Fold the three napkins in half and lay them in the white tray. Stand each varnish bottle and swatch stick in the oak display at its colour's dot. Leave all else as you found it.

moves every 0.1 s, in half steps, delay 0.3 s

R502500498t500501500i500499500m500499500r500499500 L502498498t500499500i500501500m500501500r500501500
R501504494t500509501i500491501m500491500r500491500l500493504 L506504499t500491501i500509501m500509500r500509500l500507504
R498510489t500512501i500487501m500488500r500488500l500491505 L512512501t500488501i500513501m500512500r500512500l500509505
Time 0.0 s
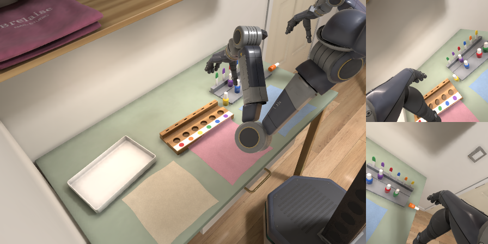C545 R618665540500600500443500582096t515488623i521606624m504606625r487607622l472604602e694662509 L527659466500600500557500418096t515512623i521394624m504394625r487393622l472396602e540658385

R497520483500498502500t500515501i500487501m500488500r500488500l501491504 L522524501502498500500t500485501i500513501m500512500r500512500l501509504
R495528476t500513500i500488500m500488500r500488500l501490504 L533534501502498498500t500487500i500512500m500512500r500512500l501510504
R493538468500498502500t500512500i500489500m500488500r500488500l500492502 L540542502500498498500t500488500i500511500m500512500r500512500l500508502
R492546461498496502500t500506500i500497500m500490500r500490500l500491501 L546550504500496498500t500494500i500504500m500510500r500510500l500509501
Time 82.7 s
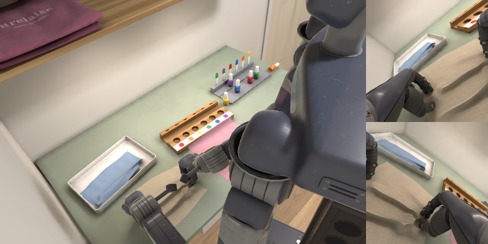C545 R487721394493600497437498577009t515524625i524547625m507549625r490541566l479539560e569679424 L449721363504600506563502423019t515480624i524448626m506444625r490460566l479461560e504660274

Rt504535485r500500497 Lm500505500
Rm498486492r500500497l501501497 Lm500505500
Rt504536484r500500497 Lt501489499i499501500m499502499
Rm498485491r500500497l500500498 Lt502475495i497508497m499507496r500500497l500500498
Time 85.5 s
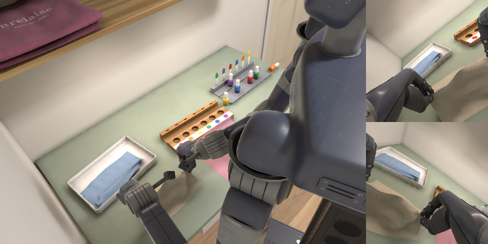C545 R487701394492600498436496577000t515532624i523546624m506546624r490543556l478542551e562676426 L449702363503600508564504423000t517465623i524454624m505459622r490457556l478458551e502656271

R487470512503498503500 L491470506503498503500
R485472513503498503500 L490470508503498503500
R485474513503496503500 L488472510503496503500
R485474513503496505500 L485472511503496503500
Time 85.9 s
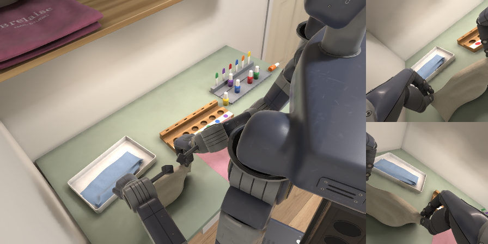C545 R485694396490600501435493576000t515532624i523546624m506546624r490543556l478542551e557675428 L448695364501600510565507424000t517465623i524454624m505459622r490457556l478458551e501655270

R485476513503498505500e481488514 L487474512503498505500
R485478513503498503500e481486512 L488476508503498505500
R487480512503498503500e486490507 L491478506503498503500
R492486507 L495484505503498503500
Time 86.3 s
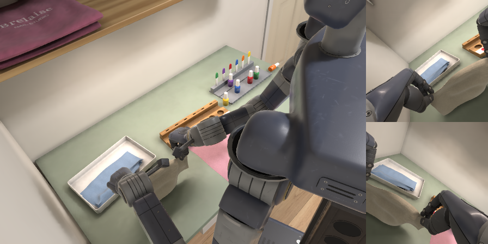C545 R481688398488599503434490574000t515532624i523546624m506546624r490543556l478542551e554673429 L444689366499599513566510426000t517465623i524454624m505459622r490457556l478458551e498655272

R495490505t504537483 L497490505
L499494504
R502498502502500502500
hold
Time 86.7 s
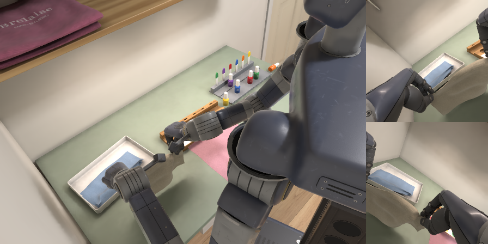C545 R477684401486599505433487573000t515532624i523546624m506546624r490543556l478542551e550671431 L441684367496599515567514427000t517465623i524454624m505459622r490457556l478458551e496654272

hold
hold
hold
R502500500
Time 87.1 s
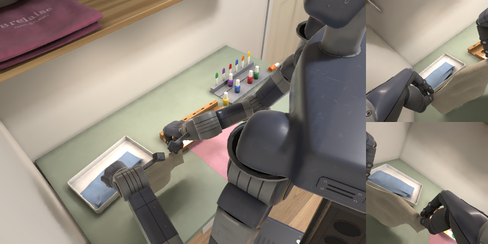C545 R477684401485599506433486573000t515532624i523546624m506546624r490543556l478542551e550670432 L441684368496599515567514427000t517465623i524454624m505459622r490457556l478458551e495654273

hold
hold
hold
hold
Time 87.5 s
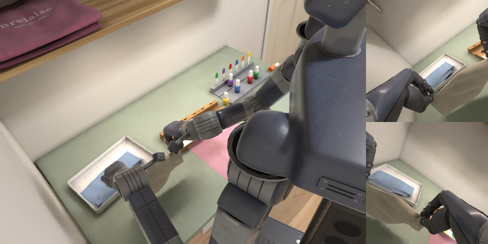C545 R477684401485599506433486573000t515532624i523546624m506545624r490543556l478542551e550670431 L441684368496599515567514427000t517465623i524454624m505459622r490457556l478458551e495654273

Rm498486491
hold
hold
hold
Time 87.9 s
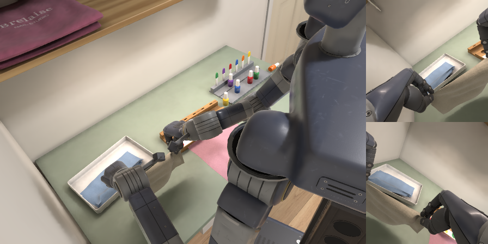C545 R477684401485599506433486573000t515531625i523545624m506545624r490543556l478542551e550670431 L441684368496599515567514427000t517465623i524454624m505459622r490457556l478458551e495654273

Le510518512
Le521536527
Le526542532
Le522534529
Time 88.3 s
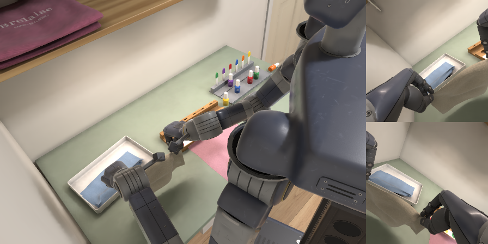C545 R477684401485599506433486573000t515531625i523545624m506545624r490543556l478542551e550670431 L441684368496599515567514427000t517465623i524454624m505459622r490457556l478458551e495654273

hold
hold
hold
hold
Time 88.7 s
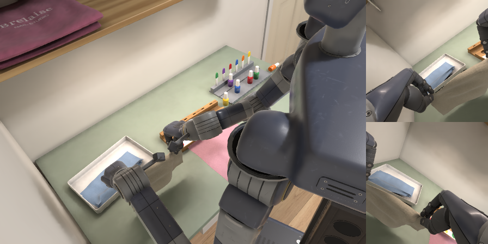C545 R477684401485599506433486573000t515531625i523545624m506544623r490543556l478542551e550670431 L441684368496599515567514427000t517465623i524454624m505459622r490457556l478458551e501662279

hold
R497498505500498500500 L497498503500498500500
R488498510 L490498508
R478498516502498502500 L481498512502498502500
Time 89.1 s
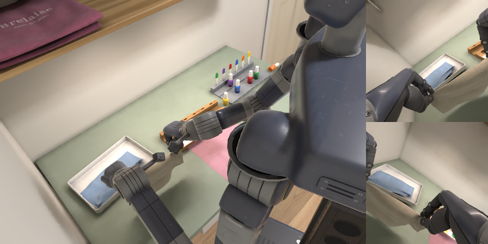C545 R477684401485599506433486573000t515531625i523545624m506544623r490543556l478542551e550670431 L441684368496599515567514427000t517465623i524454624m505459622r490457556l478458551e501663279

R472498518 L474496517
R464496525503498503500t505538483 L467496520503496503500
R459496528503496503500 L462496523503494503500
R459496530501496504500 L460496524503494505500
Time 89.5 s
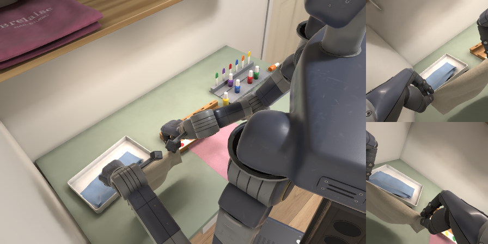C545 R474684403485599506432486572000t515531625i523545624m506544623r490543556l478542551e549670432 L438684369495599515568515428000t517465623i524454624m505459622r490457556l478458551e499662280

R457494530501496504500e486486517 L460494524503496505500
R457496528503496505500e482484517 L462494525503496505500
R460496526503494503500e485484513 L462496525503496505500
R459496528503494503500e485486511 L461496522503496503500
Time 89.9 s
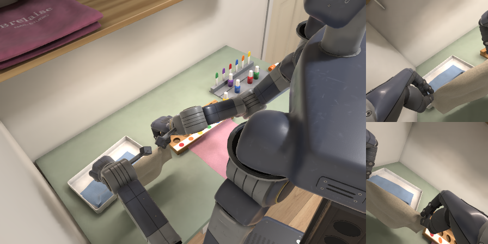C545 R465683408483598507431483570000t515531625i523545624m506544624r490543556l478542551e547668434 L429683374493598517570517431000t517465623i524454624m505459622r490457556l478458551e492661284

R459496528503496505500e485486511 L461496522503494503500
R457496528503498505500 L460498524503496505500
R457498528501498504500 L460498524503496505500
R458500526503496505500 L461500522503496505500
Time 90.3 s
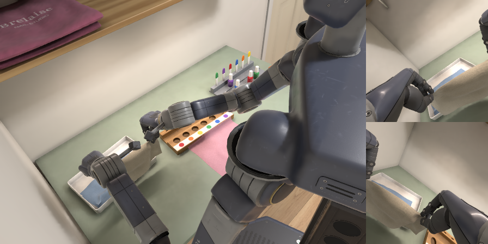C545 R454683414481598509428480567000t515532625i523545624m506544624r490543556l478542551e543664437 L420683379490598519571520433000t517465623i524454624m505459622r490457556l478458551e485659289

R458500526503496505500 L461500522503498505500
R458500524503498505500 L461500522505498505500
R456500523503498505500 L459502520505498505500e475482521
R456502523503498505500 L459502520503498505500
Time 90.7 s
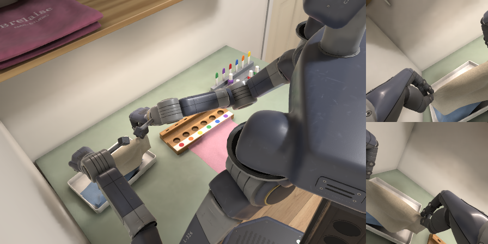C545 R444683420478597510427477565000t515532625i523545624m506544624r490543556l478542551e539661439 L410683384487597521573523436000t517465623i524454624m505459622r490457556l478458551e479657294

R456504523503500505500 L459504520503500505500
R457506521503500505500 L461504520503500505500
R456506523503500505500 L459504520503500505500
R457506521503500505500e474476497 L459506520503500505500
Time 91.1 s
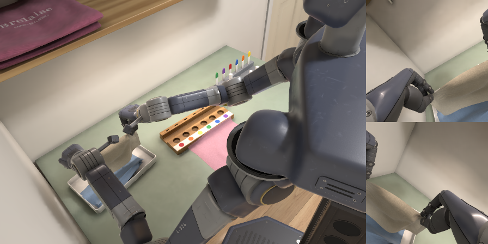C545 R433683426476596512427473563000t515532625i523545624m506544624r490543556l478542551e535657439 L400684389484596523573527437000t517465623i524454624m505460622r490457556l478458551e474653298

R459506522505500507500e473474494 L461506520503498505500
R463504519 L466504517503498505500
R470502516503500505500 L472502515503500505500
R477502511 L481500510
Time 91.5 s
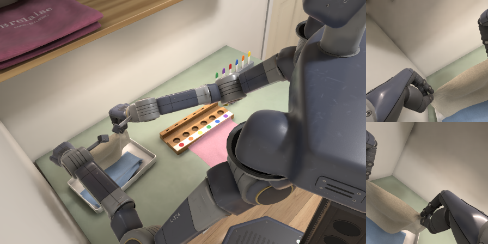C545 R423685431473595515428470562000t515532625i523545624m506544624r490543556l478542551e529652438 L390685394482595525572531438000t517465623i524454624m505460622r490457556l478458551e469650304

R486500509 L488500508502500502500
L495500505
R502498502
hold
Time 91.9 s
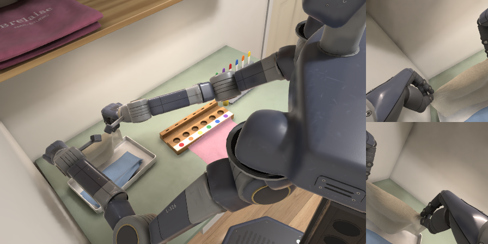C545 R415686434470594517429466562000t515532625i523545624m506544624r490543556l478542551e525648435 L383686397479594527571534438000t517465623i524454624m505460622r490457556l478458551e466647310

hold
hold
hold
hold
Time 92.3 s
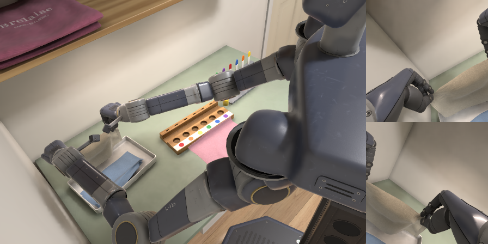C545 R414687435470594517429466562000t515532625i523545624m506544624r490543556l478542551e524647435 L382686398479594527571534439000t517465623i524454624m505460622r490457556l478458551e466647311

hold
hold
hold
hold
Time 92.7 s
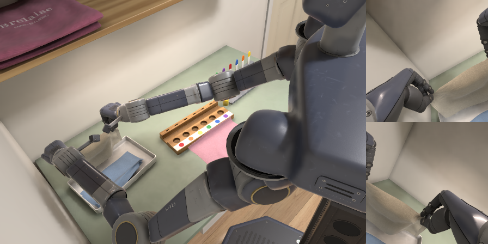C545 R414686435470594517429466562000t515532625i523545624m506544624r490543556l478542551e524647435 L382687397479594527571534439000t517465623i524454624m505460622r490457556l478458551e466647311

R504502499 L504500499
R504504499 L504504499
R507508497 L507508497
R509512498 L509512498
R509516498 L509516496
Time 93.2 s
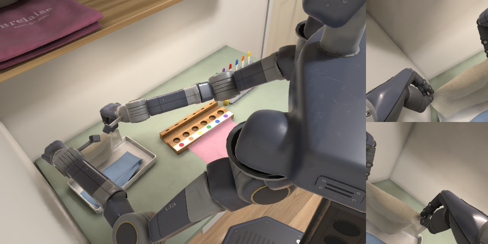C545 R414687435470594517429466562000t515532625i523545624m506544624r490543556l478542551e524647435 L382687397479594527571534439000t517465623i524454624m505460622r490457556l478458551e466647311

R511520496 L509518494
R513520495 L512518492
R514516493 L514516491
R516512491 L517512489
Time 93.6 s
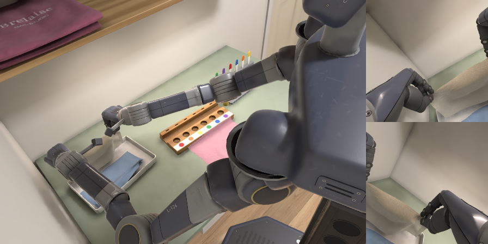C545 R415690434470594517429466562000t515532625i523545624m506544624r490543556l478542551e525649434 L383690397479594527571534438000t517465623i524454624m505460622r490457556l478458551e467649310

R519510488 L517508489e507506487
R519508488 L519508488
R517510487 L519508488
R517510487 L517510487
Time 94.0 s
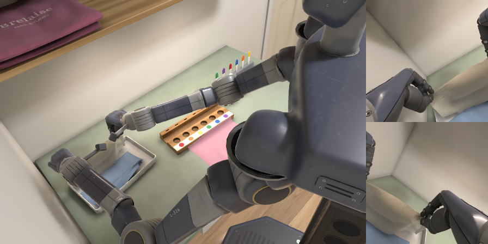C545 R418694432470594517429466562000t515532625i523545624m506544624r490543556l478542551e527651434 L386694394479594527571534439000t517465623i524454624m505460622r490457556l478458551e470651309

R519510488 L519510488
R519510488 L517510487
R517510487 L517510487
R517512487 L517512487
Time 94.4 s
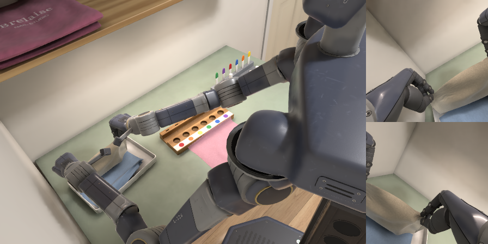C545 R421697429470594517429466562000t515532625i523545624m506544624r490543556l478542551e529654434 L389697391478594527571534439000t517465623i524454624m505460622r490457556l478458551e472654305

R517512487 L519512490
R517512489 L519512490
R517512489 L517510487
R517512489 L517512489
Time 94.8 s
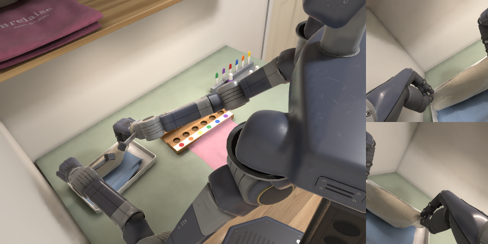C545 R425699426470594517429466562000t515532625i523545624m506544624r490543556l478542551e532657434 L392699389479594527571534439000t517465623i524454624m505460622r490457556l478458551e476657302

R517512489e504504501 L515512489
R517514489e504504501 L517512489
R515514489 L517512489
R515514489 L515514489
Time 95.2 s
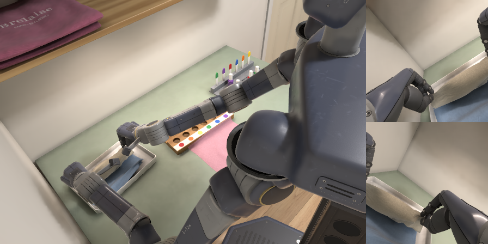C545 R428702423470594517429466562000t515532625i523545624m506544624r490543556l478542551e534659433 L396703386478594527571534439000t517465623i524454624m505460622r490457556l478458551e480660300

R515514489 L515514489
R517514489 L515514489
R517514489 L516514491
R514514491 L516514491
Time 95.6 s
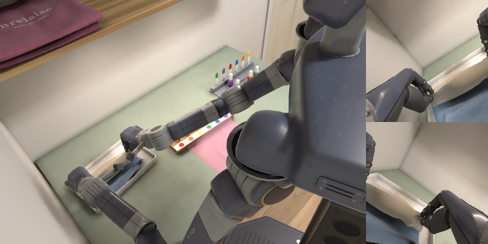C545 R431706421470594517429466562000t515532625i523545624m506544624r490543556l478542551e535661433 L398706383479594527571534439000t517465623i524454624m505460622r490457556l478458551e483662299

R514516491 L514514491e506502491
R514518491 L512516490
R512516490 L512516490
R510514492 L512516492
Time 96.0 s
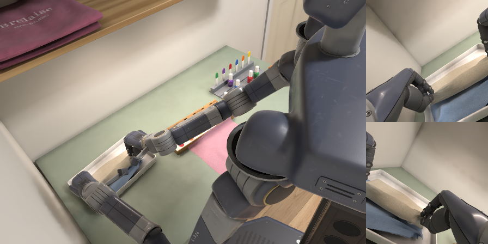C545 R433709419470594517429466562000t515532625i523545624m506544624r490543556l478542551e537662432 L401709381478594527571534439000t517465623i524454624m505460622r490457556l478458551e487664297

R509512494 L509512494
R509510496 L509508496
R507506497 L507504497
L504502499
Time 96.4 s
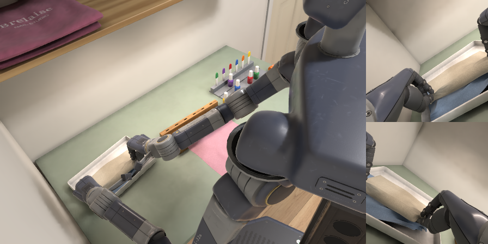C545 R436713417470594517429466562000t515532625i523545624m506544624r490543556l478542551e539664431 L403713379479594527571534439000t517465623i524454624m505460622r490457556l478458551e489665296

hold
hold
hold
Rt504535485i496489494m498489493r500500501l500500501 Lt502472488i494513494m499506495r500500501l500500501
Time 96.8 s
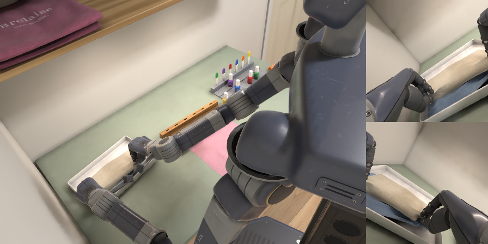C545 R436714416470594517429466562000t515532625i523545624m506544624r490543556l478542551e539665430 L404714379478594527571534439000t517465623i524454624m505460622r490457556l478458551e490666295

Rt502521492i499501499m500501498r500499502l501499503 Lt500486495i498501498m500494500r500501502l501502502
Rt501504498i501514501m500515501r500498505l501498507 Lt498501500i500488501m501484502r500501505l500501504
Rt500497500i502517502m500519502r500498508l500498505 Lt497507501i500484501m501479503r500502505l500501505
Rt500493501i500516501m500517502 Lt497510502i500484500m501479504l500501504
Ri500509500m500508501r500499505l500500502 Lt499507502i499491500m500489502r500500502l500500502
Ri500502500m500502500r500500502 Li499497500m500497501r500500502l500500502
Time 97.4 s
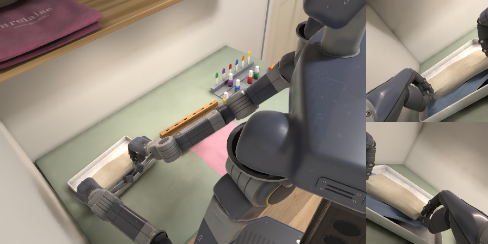C545 R436714416470594517429466562000t515535624i523551625m506551624r490542559l479540554e539665430 L404715379479594527571534439000t517462622i524449625m506453622r490458558l478460553e490666295

Rm500499500r500500501l501500502 Lr500500502
Ri500499500 Lt500499500i500501500r500500502
Lr500500502l501500501
hold
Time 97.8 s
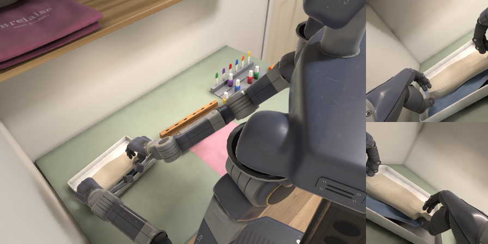C545 R436714416470594517429466562022t515529624i524565626m506566625r490540566l478539558e539665430 L404715379479594527571534439022t515472625i524434625m506434625r490459563l478460558e490666295

Lr500501501
Lr500501501l500501501
R502496500 L502494500
R504492501 L502490498
R504486501498500500500 L504486499498500498500
R504482499497500497500 L504480499
R507476497497500495500 L506476499497500497500
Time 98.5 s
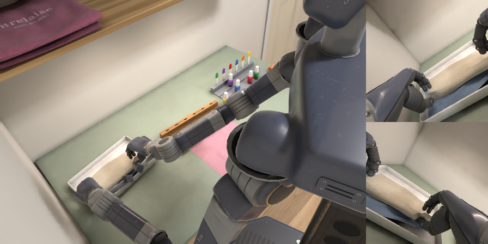C545 R436714416470594517429466562022t515528625i524565625m506565625r490540566l479539559e539665430 L404714379479594527571534439021t515471625i524435625m506435625r490460566l478461560e490666295

R511472498495500495500 L511472498495500495500
R511470498495500495500 L513470499493500492500
R513470499495500493500e498492512 L513468499493500492500
R515470497493500492500e496492511 L515470499493500492500
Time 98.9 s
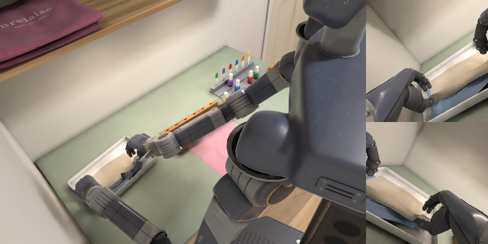C545 R437710415472595515428469562022t515528625i524565625m506565625r490540566l479539559e539664431 L405710378481595526572531438021t515471625i524435625m506435625r490460566l478461560e490666295

R515472497493500492500 L515472497493500492500
R515472497493500492500 L517472497493500492500
R515472497493500492500 L517470497493500492500
R515474499493500492500 L515472499493500494500
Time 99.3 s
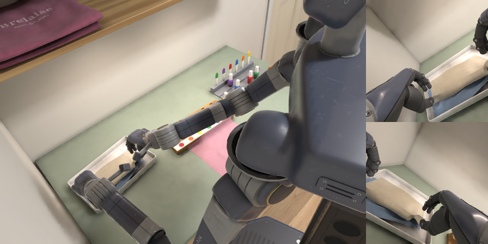C545 R440704415477597510427476564022t515528625i524565625m506565625r490540566l479539559e539664433 L408704377487597521574524437021t515471625i524435625m506435625r490460566l478461560e488664294

R513476499495500495500 L513476499495500495500
R511480498495500495500 L510480500497500495500
R508486500 L508486500497500497500
R506492499 L508492500
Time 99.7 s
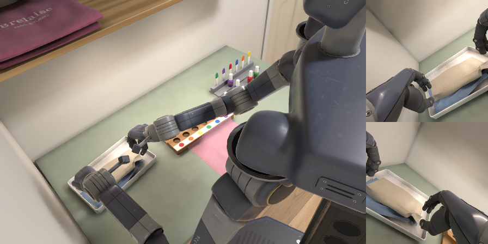C545 R443698414483598506425483564022t515528625i524565625m506565625r490540566l479539559e539663434 L411698377491598516575517436021t515471625i524435625m506435625r490460566l478461560e486662293

R504496501
L502498500
hold
hold
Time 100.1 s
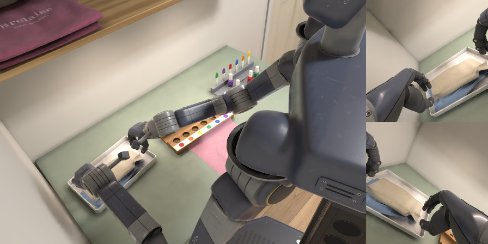C545 R444696414485599504425486565022t515528625i524565625m506565625r490540566l479539559e539663435 L412696376493599515575515436021t515471625i524435625m506435625r490460566l478461560e485661293

R514500503498500500500t500492500i500508500m500508500 L514498503500502498500t500508500i500492500m500492500
R525498507t500490500i500511500m500511500 L525498507t500511500i500489500m500489500
R539498510500502500500 L538498512498502500500e508504500
R552498513 L550498517e512508501
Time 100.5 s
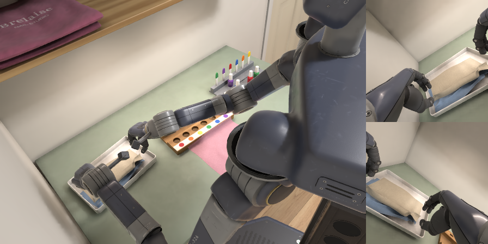C545 R444696414485599504425486565022t515528625i524565625m506565625r490540566l479539559e539663435 L412696376494599515575514436021t515471625i524435625m506435625r490460566l478461560e485661293

R564500518498502498500m500501500 L559498521498502500500m500499500
R571500521498504498500t500499500 L568498525498504498500
R575500520498504498500e565528502 L572498526
R575500520e568528496 L572498526498502500500
